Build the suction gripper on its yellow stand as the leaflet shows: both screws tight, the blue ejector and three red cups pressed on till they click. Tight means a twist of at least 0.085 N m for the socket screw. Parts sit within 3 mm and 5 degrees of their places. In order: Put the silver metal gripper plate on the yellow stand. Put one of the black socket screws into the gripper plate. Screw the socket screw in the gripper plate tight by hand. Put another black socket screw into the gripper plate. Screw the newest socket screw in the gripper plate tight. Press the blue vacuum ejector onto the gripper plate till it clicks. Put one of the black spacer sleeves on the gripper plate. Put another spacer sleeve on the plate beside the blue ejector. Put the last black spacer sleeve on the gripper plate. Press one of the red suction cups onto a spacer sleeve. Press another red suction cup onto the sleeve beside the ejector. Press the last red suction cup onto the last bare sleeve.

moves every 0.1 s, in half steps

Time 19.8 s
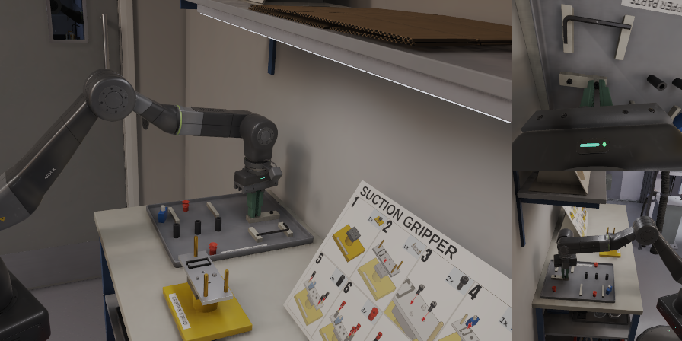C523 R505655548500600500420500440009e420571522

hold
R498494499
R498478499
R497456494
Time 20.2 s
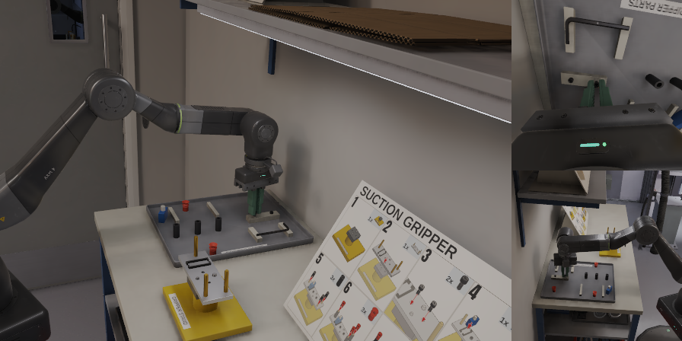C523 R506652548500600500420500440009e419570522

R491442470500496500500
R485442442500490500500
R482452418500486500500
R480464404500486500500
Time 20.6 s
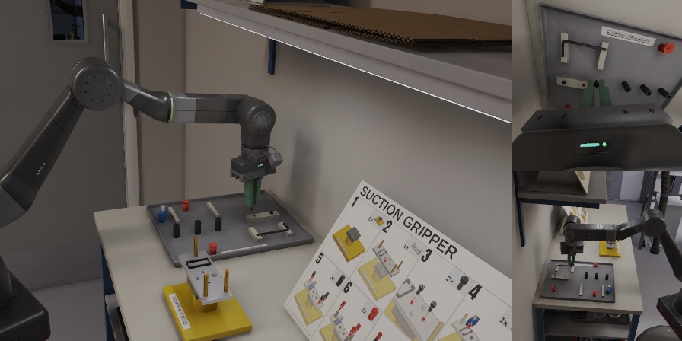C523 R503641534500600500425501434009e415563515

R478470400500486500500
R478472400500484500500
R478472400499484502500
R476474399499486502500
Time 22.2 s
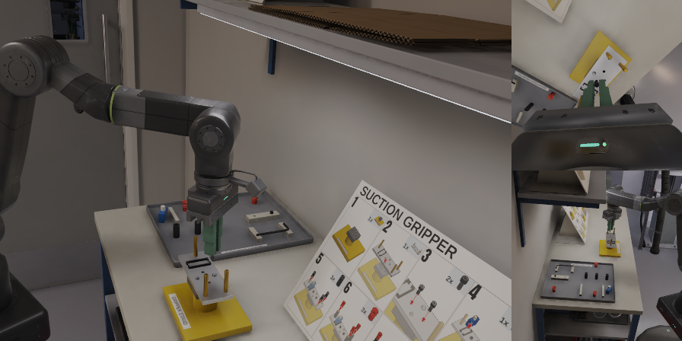C523 R485625450500600500460501408009e399548479

R493520467499494502500
R496530487
R497522496
hold
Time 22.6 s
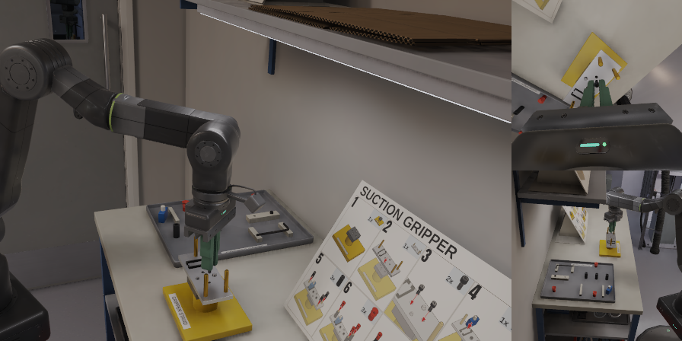C523 R485630447500600500462500408009e400549477

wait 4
R498500504
hold
hold
hold
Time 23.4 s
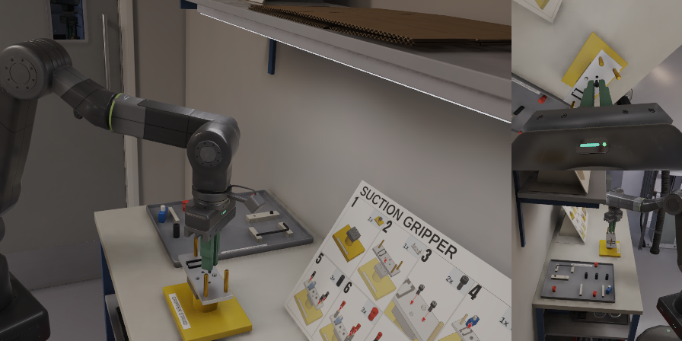C523 R485630447500600500462500408009e400549477

R497510501501500498500
R497520501
R497522501
R497518501
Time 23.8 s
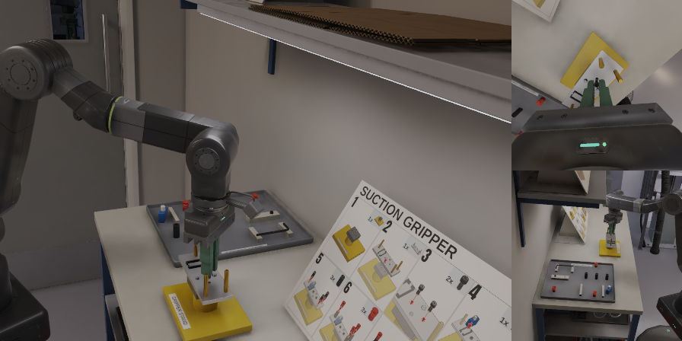C523 R485634447500600500462500408009e401549477

R497514501
R497510501
hold
hold
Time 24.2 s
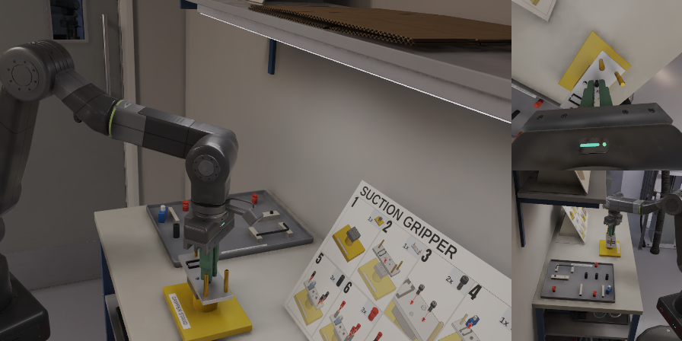C523 R485636447500600500462500408009e401550477

hold
R497506501
R498512499500508500500
R500510500500546500500
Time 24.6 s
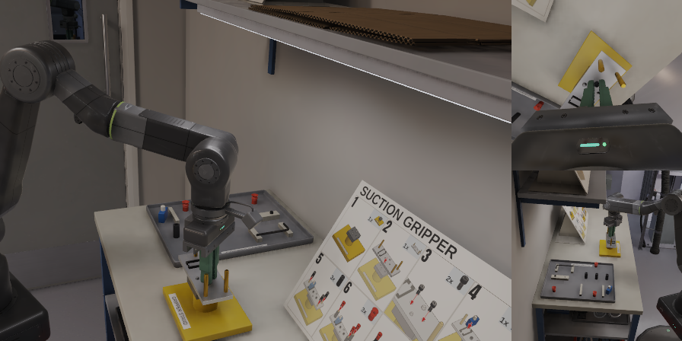C523 R485638447500600500460500409009e402550477

R499502502500588500500
R498500499500606500500
R498500499500610500500
R498500499500612500500
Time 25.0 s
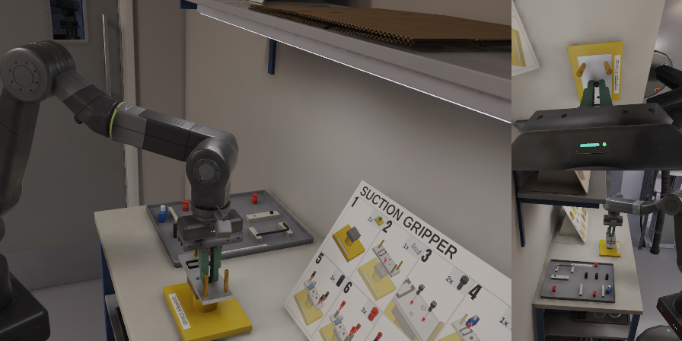C523 R485638447500600500405500468009e402550477

R498500499500612500500
R498500499500610500500
R498500499500610500500
R496500498500612500500
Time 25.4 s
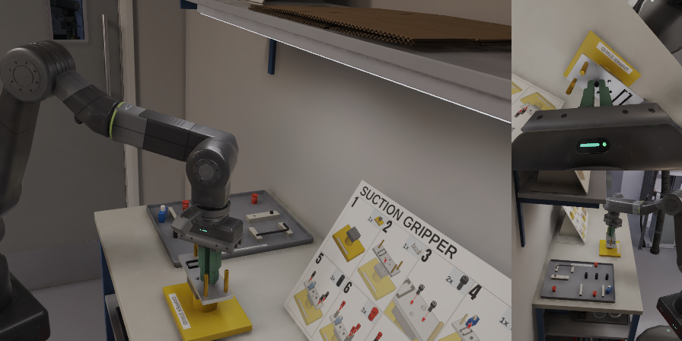C523 R485638447500600500413500549009e402550477

R496500500500612500500
R496500500500610500500
R496500500500610500500
R496500500502610501500
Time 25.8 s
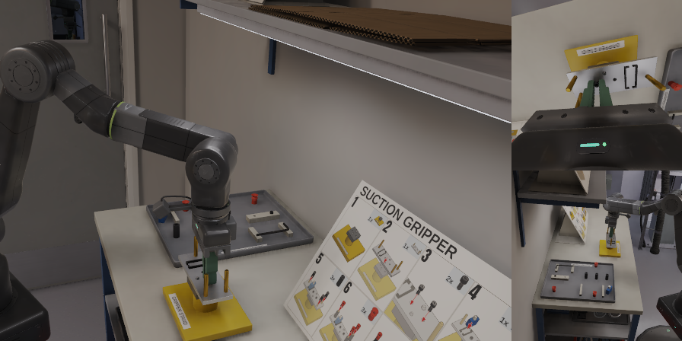C523 R485638447501600500478500598009e401550477

R496500500502610501500
R496500500502610501500
R496500500500610500500
R496500500500610500500
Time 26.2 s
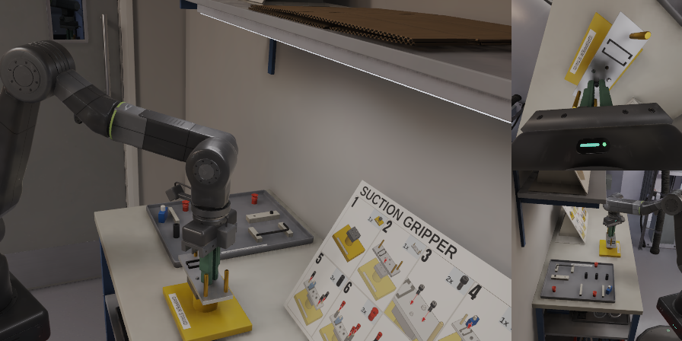C523 R485638447501600500557500582009e401550477

R496500500502610501500
R496500503502612501500
R496500503502612501500
R496500503500610500500
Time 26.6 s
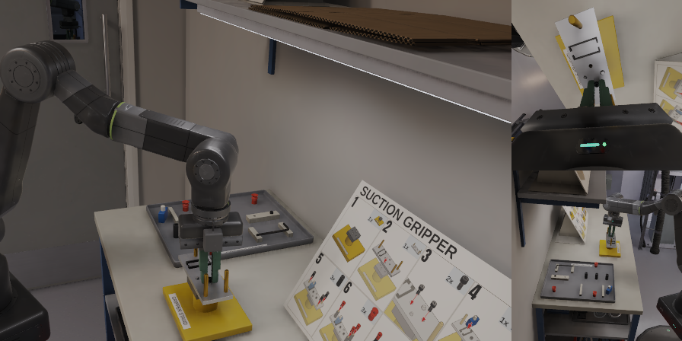C523 R485638447500600500599500512009e402550477

R497500501500610500500
R497500501501610498500
R497500501501610498500
R497498501503610499500
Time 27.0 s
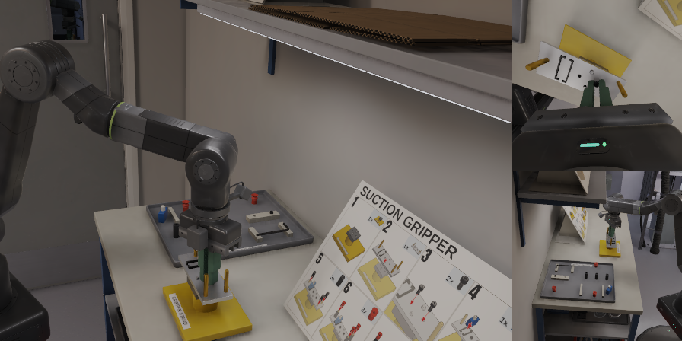C523 R485638447500600500576499435009e402550477

R497498501502610501500
R497498501500610500500
R499498502500602500500
R499498502500564500500
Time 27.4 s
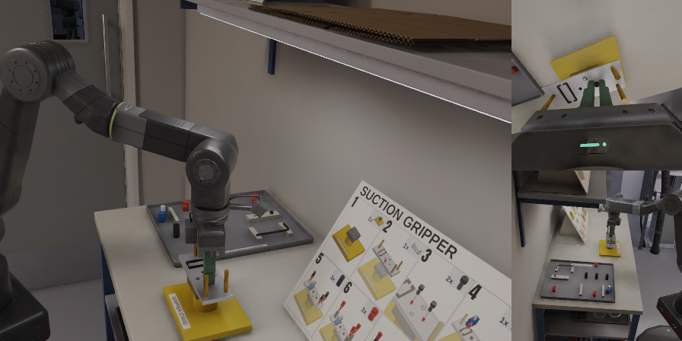C523 R485638447500600500510500400009e402550477

hold
hold
hold
R497498501500502500510
R497498501500502500505
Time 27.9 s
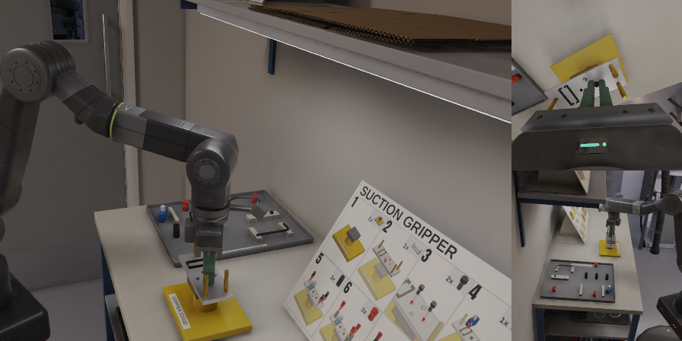C523 R485638447500600500505500400009e402550477

hold
hold
hold
hold
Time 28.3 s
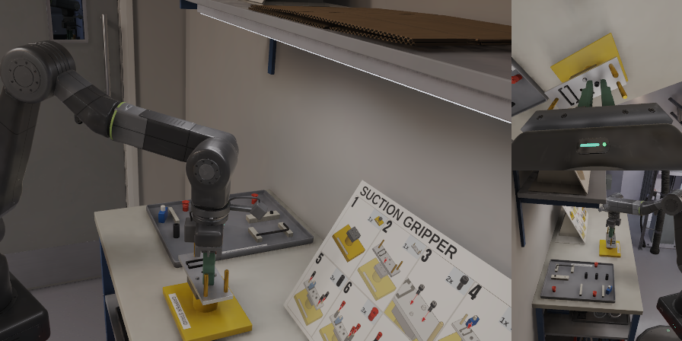C523 R485638447500600500505500400014e402550477

R500500500499474497500
R500500500498430499500
R497498501500400500500
R497498501500390500500
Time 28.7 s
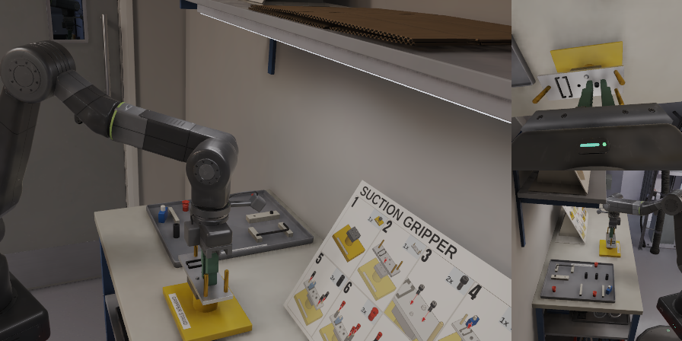C523 R485638447500600500548500412014e402550477

R497498501500390500500
R497498501500390500500
R497498501500390500500
R497498501500390500500
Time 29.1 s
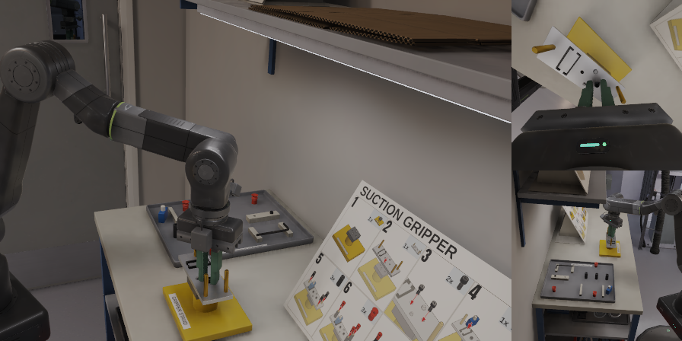C523 R485638447500600500597500476014e402550477

R499498502498390499500
R500500500498390499500
R497498501500388500500
R497498501499388502500
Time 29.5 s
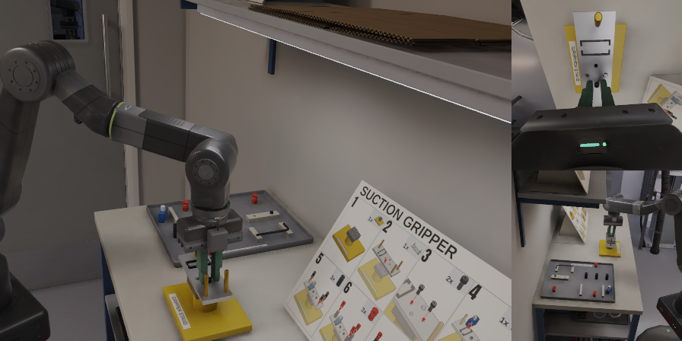C523 R485638447501600500588499547014e402550477

R497498501498390499500
R497500501500390500500
R498498499500390500500
R500498500500390500500
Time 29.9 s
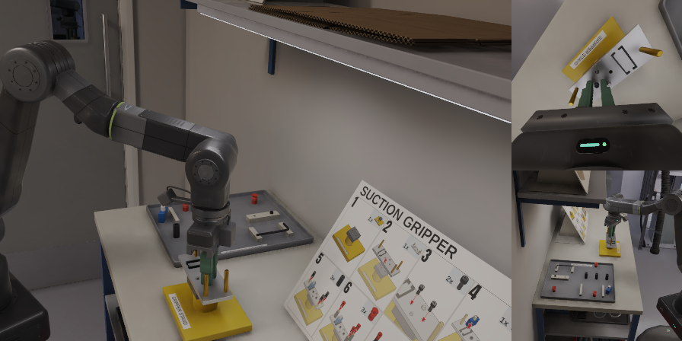C523 R485638447500600500514500599014e402550477

R497498501498390499500
R497500501498390499500
R497498501498390499500
R498498499499388502500
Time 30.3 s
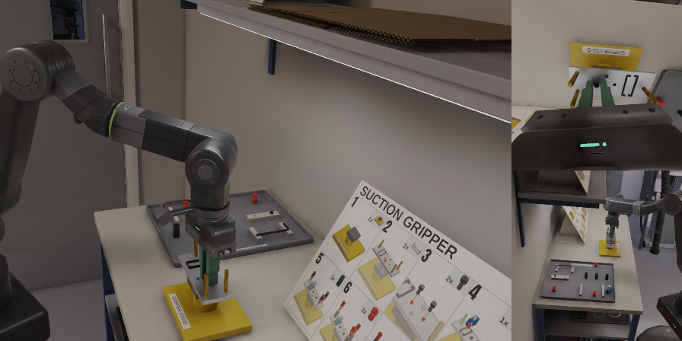C523 R485638447501600500444500583014e401550477

R497498501499388502500
R499500502500390500500
R499498502499390497500
R498498499498390499500
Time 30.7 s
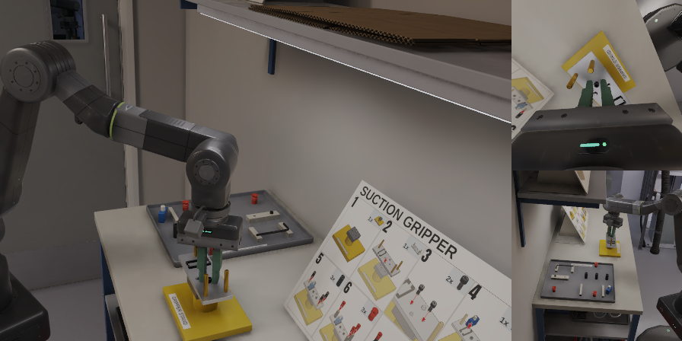C523 R485638447501600500400501503014e402550477

R497498501500390500500
R497500501500390500500
R497498501500390500500
R497498501498390499500
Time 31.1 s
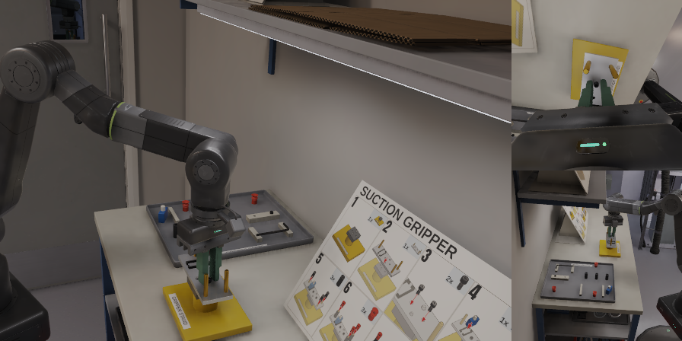C523 R485638447500600500430500428014e402550477

R500498500498414499500
R497498501500458500500
hold
hold
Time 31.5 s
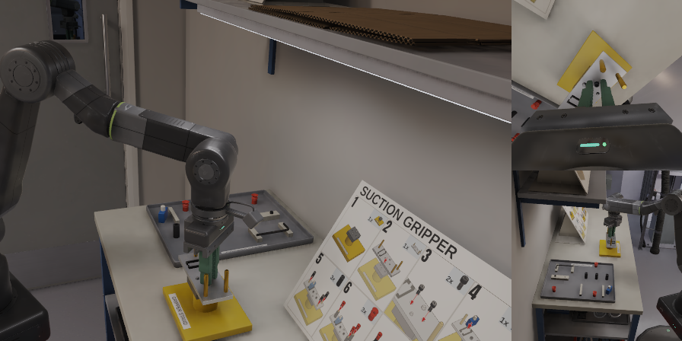C523 R485638447500600500463500407014e402550477

R500498500500500500486
hold
hold
R497500501
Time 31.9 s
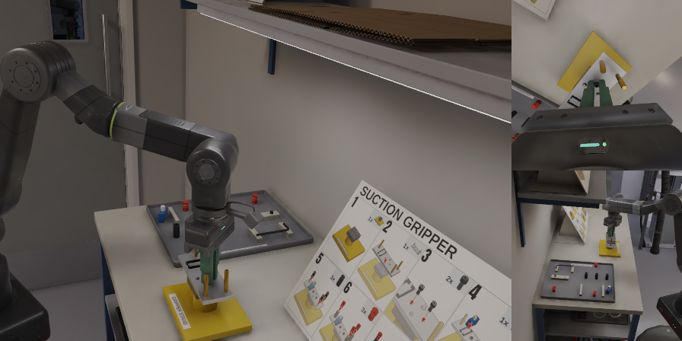C523 R485638447500600500463500407009e402550477

hold
hold
R497500501500526500500
R497500501500570500500
R497500501500600500500
